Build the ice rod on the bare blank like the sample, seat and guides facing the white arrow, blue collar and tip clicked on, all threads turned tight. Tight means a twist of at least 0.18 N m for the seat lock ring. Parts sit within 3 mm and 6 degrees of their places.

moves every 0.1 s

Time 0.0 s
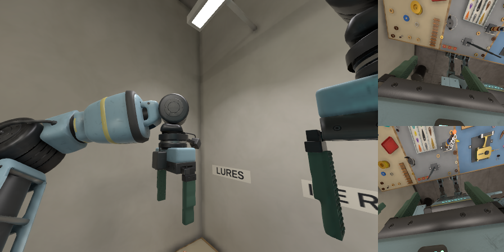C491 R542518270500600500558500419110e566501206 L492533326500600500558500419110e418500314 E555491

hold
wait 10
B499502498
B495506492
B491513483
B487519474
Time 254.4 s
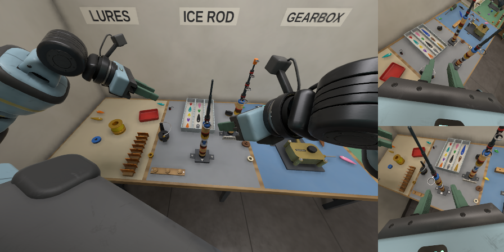C546 R528557309467572562588500547054e615536244 L472559346564568537550500413032e374556298 E526546

R528477463505490503540e535499450 L503527542499480502500
R522475464505493503540e527496454 L502526540499480502500
R517477471505495503527e518498463 L502525538498480502500
R512482479504497503500 L503524536498481502500
R507489488 L502523535498481502500
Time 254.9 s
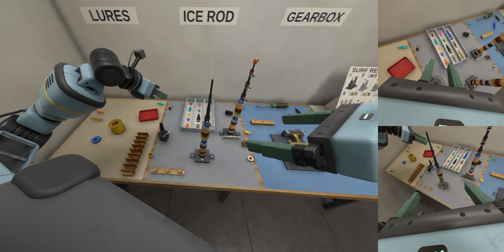C546 R540545292456564563582500557110e628535221 L473573367545571554577500436032e386567307 E526546

R503494495 L502523533498480502500
R501497499 L501522531498480502500
L501521529498480501500
L501521527498480501500
L501520525497481501500
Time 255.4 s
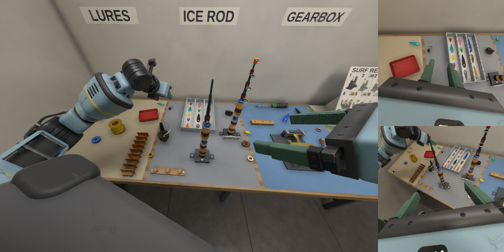C546 R541544291456563563582500557110e629535220 L474585383521574563595500468032e401574313 E526546

L500518523497481501500
L500517522498481500500
L499517520498480500500
L499516519497481500500
L499515517497481500500
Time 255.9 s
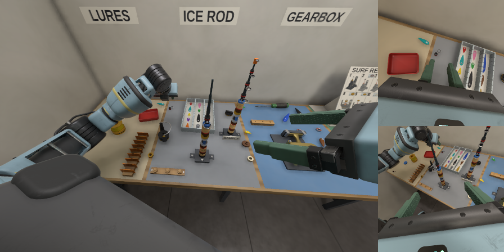C546 R541544291456563563582500557110e629535220 L474594395498578563600500503032e416578318 E526546

L499515516497481500500
L498514515498481500500
L498513514498481499500
L498514512497481499500
L498513512497481499500
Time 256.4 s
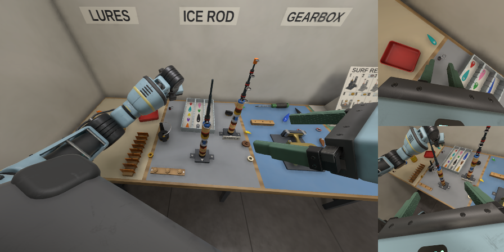C546 R541544291456563563582500557110e629535220 L473602403478581554593500538032e432577321 E526546

L497513511498482499500
L496513510498482498500
L497512507499485498500
L498511505499489499500
L497509504499493500500
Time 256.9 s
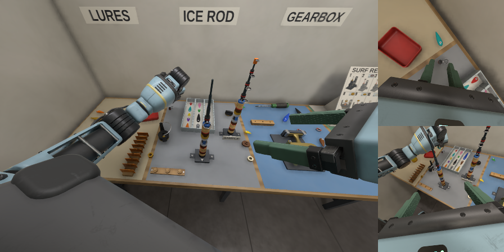C546 R541544291456563563582500557110e629535220 L471609407465583543577500563032e445573323 E526546

L498507503500496500500
hold
hold
L499500500
hold
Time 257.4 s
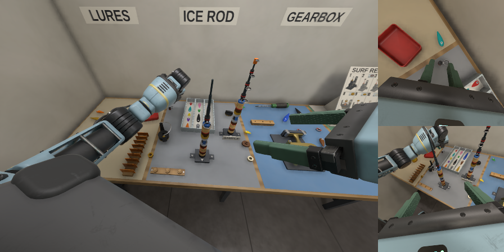C546 R541544291456563563582500557110e629535220 L470611408464583541575500566032e446572323 E526546

hold
hold
L499503501501500501500
L498506503503500503500
L496513505506500505500
L495519506508500507500
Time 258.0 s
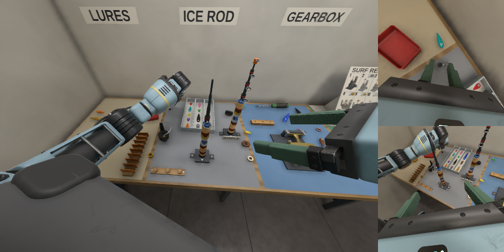C546 R541544291456563563582500557110e629535220 L469614409460580545575500566032e446574322 E526546

L494522506507500506500
L496521506505500504500
L497515504503500502500
L499509501
L500504501
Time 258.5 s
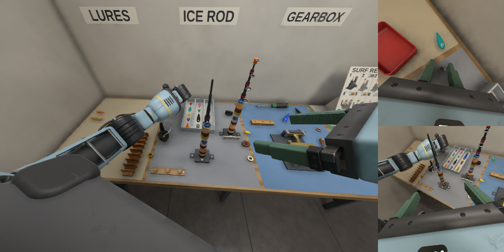C546 R541544291456563563582500557110e629535220 L467622411455573551575500566032e448577320 E526546

L500501500
hold
hold
hold
L500500500500500500478
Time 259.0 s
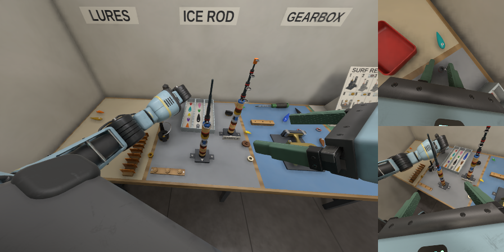C546 R541544291456563563582500557110e629535220 L467623411455573551575500566032e448578320 E526546

hold
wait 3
L500500500500500500497
L500499500
L500493500
L500485500500501500500
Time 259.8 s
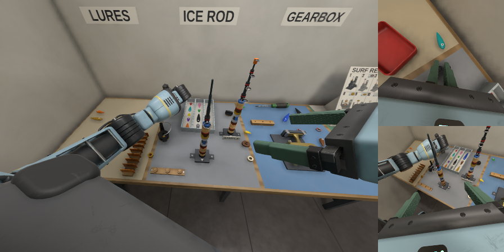C546 R541544291456563563582500557110e629535220 L467622411455573551575500566013e448577320 E526546

L501475498500506500500e482497503
L501469495500512500500e470499503
R499500499501500500500 L501472493500516501500
L502478491500518500500
L503482490500518500500
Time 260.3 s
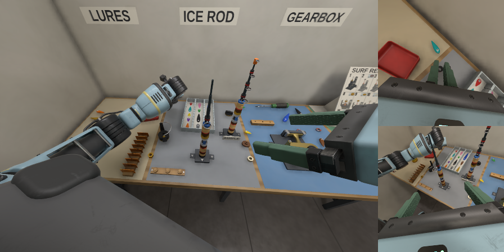C546 R540544291455563564582500557110e629535219 L468608409467573560588500548013e434578321 E526546

L503482491500518500500
L503483490500519500500
L503483489500519500500
L504483489500518500500
L504483488500518500500
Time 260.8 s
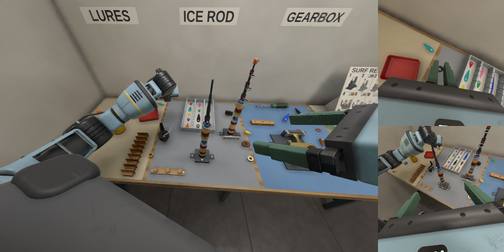C546 R540544291455563564582500557110e629535219 L470599403490573568599500515013e419578318 E526546

L504483487500519500500e475492497
L505482487500519500500
L506481486500519500500
L506481485500519500500
L506481484500519500500
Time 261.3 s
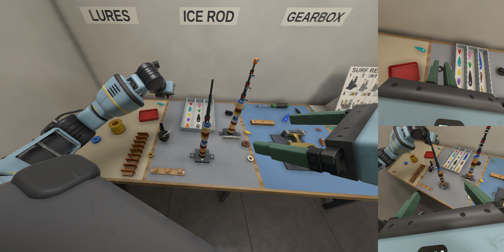C546 R540544291455563564582500557110e629535219 L473589395513573567598500480013e407574316 E526546

L506480484500518500500
L507480483500518500500
L507479483500519500500
L508478482500519500500
L508477481500519500500
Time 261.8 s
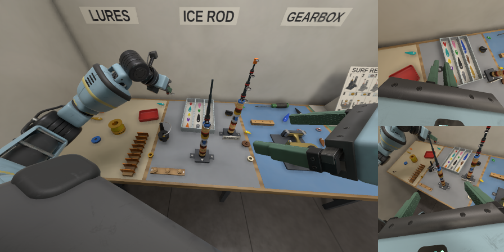C546 R540544291455563564582500557110e629535220 L477578386535573559585500448013e400569315 E526546

L509477480499519501500
L510477479500519500500
L511477478500519500500
L511476477500519500500
L512475477500518500500
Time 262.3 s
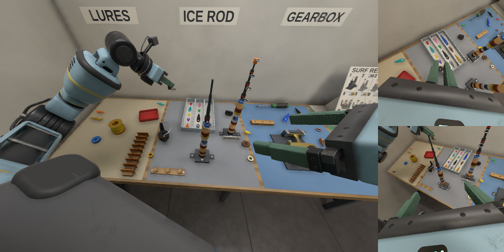C546 R540544291455563564582500557110e629535220 L482565375553573543562501422013e398565315 E526546

L514475476500518500500e505489506
L515474475499519500500
L515474474499519500500
L516474472500519500500
L517474471500519500500
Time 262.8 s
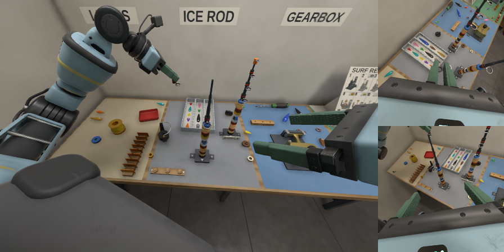C546 R540544291455563564582500557110e629535220 L490551361565573522532500405013e403559320 E526546

L519474471500519500500
L520474470500519501500
L521474469500518501500
L523474467500519500500
L525475467500519500500
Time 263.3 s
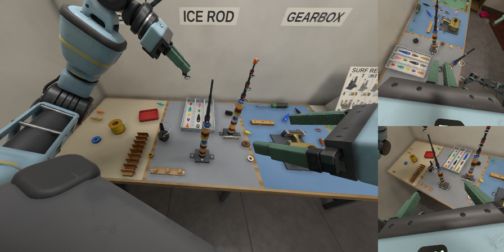C546 R540544291455563564582500557110e629535220 L501537345568573498498500400013e416553326 E526546

L526476466500518500500
L527479466500518500500
L527483467500517500500
L522492475500512500500
L515500484500508500500
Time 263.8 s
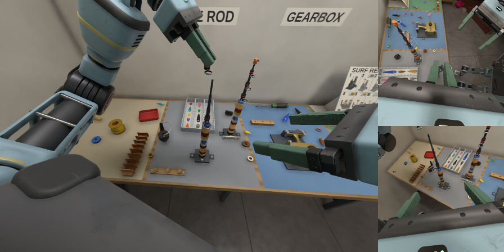C546 R540544291455563564582500557110e629535220 L515527328564574478468500405013e433546329 E526546

R500500501 L507504492
L502505498
R500500500 L500504500
hold
hold
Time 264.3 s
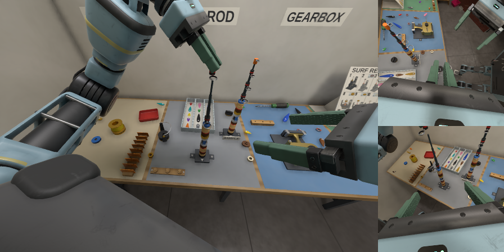C546 R541544291455563564582500557110e629535219 L517529326563573476464500407013e435548329 E526546

hold
hold
L501502499500504500500e498498500
L503504498500506500500e498497500
L503507498500505500500e496499500
L501510499e494501500
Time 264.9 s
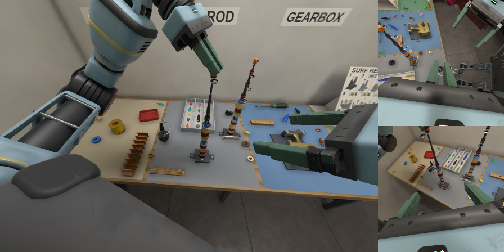C546 R541544291455563564582500557110e629535219 L518531325562573472458500409013e434547329 E526546

L499516500e491508499
L499521500
L500521500
L500516501
L500510501
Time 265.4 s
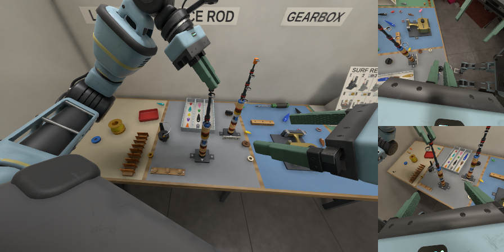C546 R541544291455563564582500557110e629535219 L517540325562573472458500409013e430552328 E526546

L500506500
hold
hold
L500500500
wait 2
L500501500499500500500
L500503500
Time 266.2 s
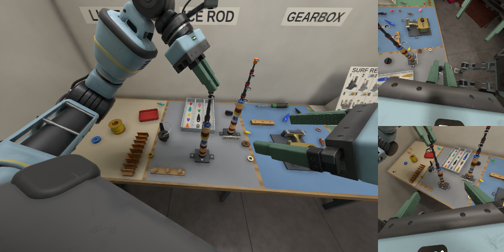C546 R541544291455563564582500557110e629535220 L518542325562573472458500409013e429554328 E526546

L500505500
L500508500
L500515500
L500521500
L500522500
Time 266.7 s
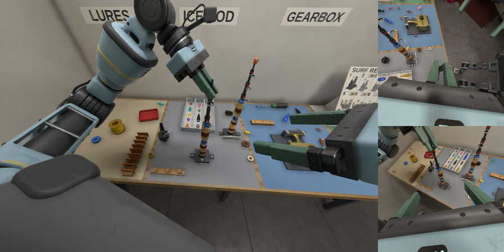C546 R541544291455563564582500557110e629535219 L518548325562573471458500409013e428558327 E526546

L500520500
L500514501
L500507500
L500503500
hold
hold
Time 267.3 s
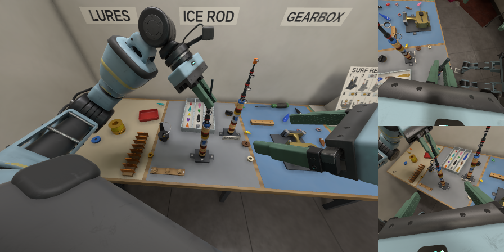C546 R541544291455563564582500557110e629535220 L517554325562573471458500409013e426562326 E526546

L500501500499500500516
hold
L500501500
hold
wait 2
R503500500 L497498502501500500500
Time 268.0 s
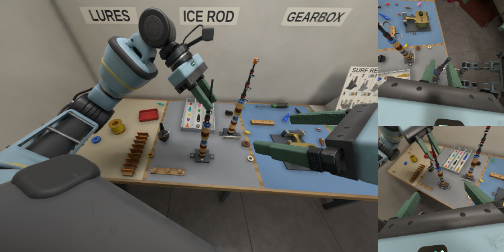C546 R541544291455563564582500557110e629535219 L517554325562573471458499409029e426562326 E526546

R509500501500502500500 L492494504
R520500501500505500500 L484490507
R533500500500508500500 L477488510
R540500499500511500500 L469489511501497501500
R541500499499512500500 L463494510502492504500
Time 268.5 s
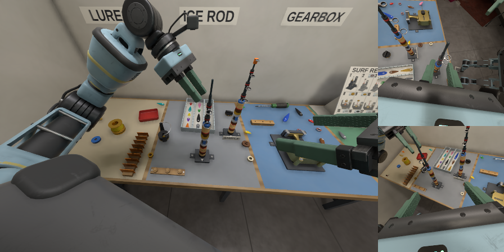C546 R553543291463563568588500548110e632537209 L507550329562574473460500408029e419559325 E526546

R536500499500511500500 L459498507502488507500
R527500499500508500500e503499479 L458499505502486508500e462488489
R517500499500505500500 L458500503502485508500
R510500500500503500500 L458500502502484508500
R505501500 L459501502501483508500
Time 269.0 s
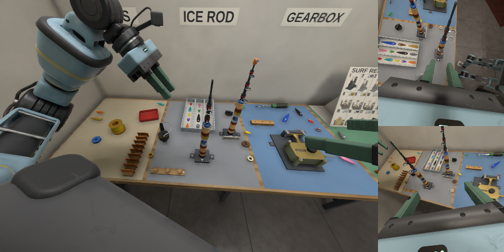C546 R566544291472563573593500536110e634537200 L485549332556582492485500401029e399554319 E526546

L459501502500483508500
L459502501500484508500
L457502500500483507500
L457502499499483506500
L456503499499483505500
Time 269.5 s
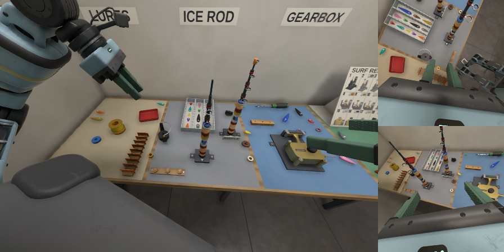C546 R567544291472563573593500536110e634537200 L463550332545589508517500401029e381548307 E526546

L455505498499483504500
L454506498499482503500
L454507497499482502500e461460436
L454508496500483500500e468461430
L454510495501484498500e476469428
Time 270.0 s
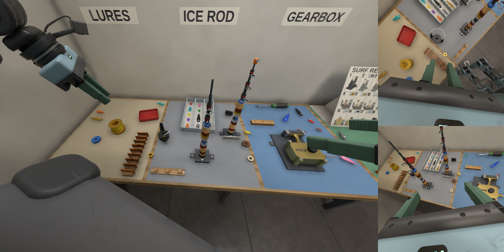C546 R567544291472563573593500536110e634537200 L438553331536591520548500412029e361531277 E526546

L453514494502483497500
L452518493503483495500
L456519491504486494500
L464518491505489494500
L474517493505492495500
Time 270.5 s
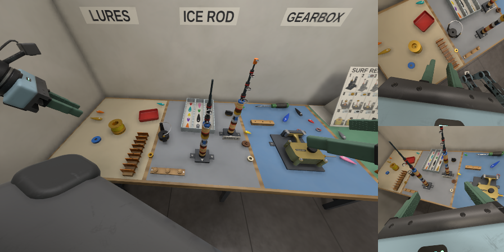C546 R567544291472563573593500536110e634537200 L415562327537586536569500428029e356524241 E526546

L483513496504495496500
L491507497502497498500
L496503498501499499500
hold
hold
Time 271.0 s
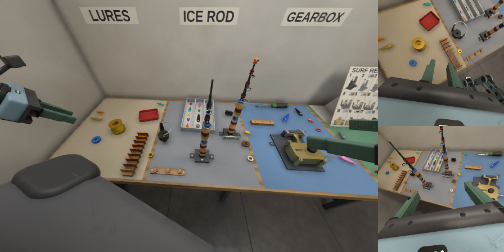C546 R567544291472563573593500536110e634537200 L409566325539582541573500432029e357525232 E526546

L500500501
hold
B500499503
B497495513
B493488529
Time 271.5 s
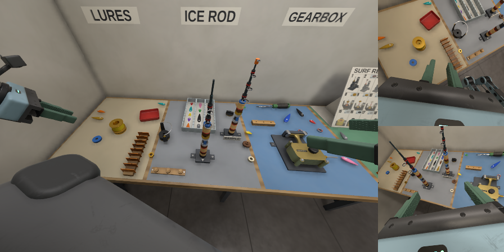C546 R567544291472563573593500536110e634537199 L409566325539583541573500431029e357525232 E526546

B488481545
B485475557
B484472565
B484470569
B484471568
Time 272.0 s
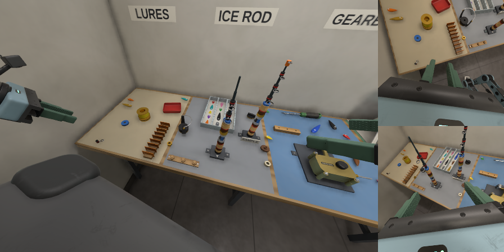C546 R567544291472563573593500536110e634537200 L409566325539583541573500431029e357525232 E526546

B485474561
B488480549
B492486533
B496493517
hold
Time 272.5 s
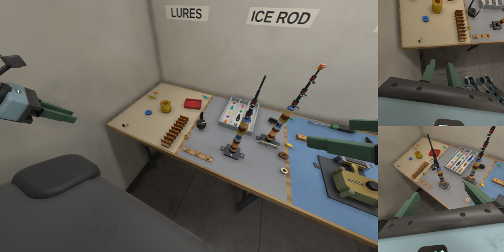C545 R567544291472563573593500536110e633537200 L409566325539583541573500431029e356525233 E526546

L499501501
hold
hold
hold
hold
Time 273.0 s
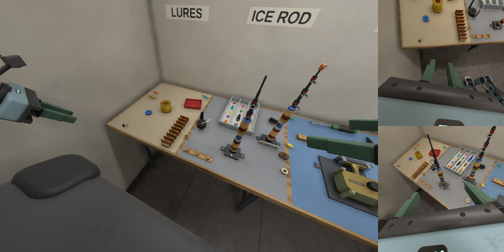C546 R567544291472563573593500536110e634537200 L409566325539583541573500431029e356525232 E526546

hold
L500501503500498500500
L500503507500494500500
L501507513499489500500
L501511519499485501500
L501515523499483501500
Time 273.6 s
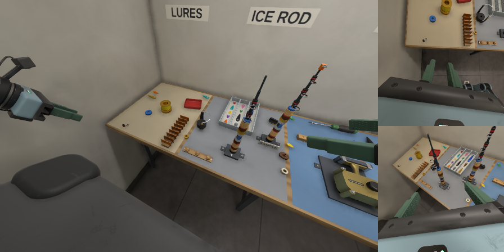C546 R567544291472563573593500536110e634537200 L409569330532583545582500443029e357522237 E526546

L501517526500482500500
L501519527500481500500
L501520527500481500500e501502536
L501521527500481500500e500509537
L501522527500480500500
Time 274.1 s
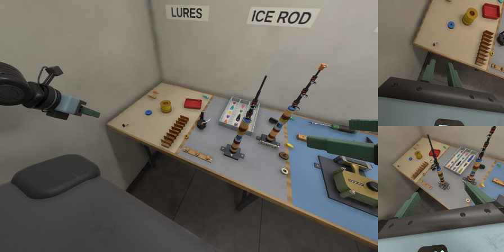C546 R567544291472563573593500536110e634537200 L410579344515584553596500473029e357521254 E526546

L501523526500480500500
L501524526500481500500
L500525526500481500500
L499525524500481500500
L499525522500481500500
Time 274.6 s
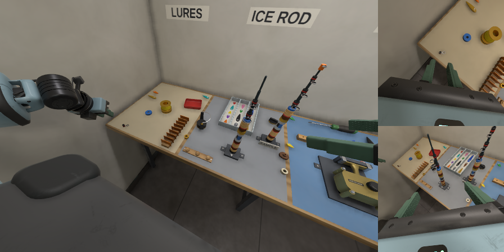C546 R567544291472563573593500536110e634537200 L410592358496584554600500508029e360531274 E526546

L500527522500481500500
L499528521500481500500
L498528519500482500500
L498525515500486500500
L498522512500489500500
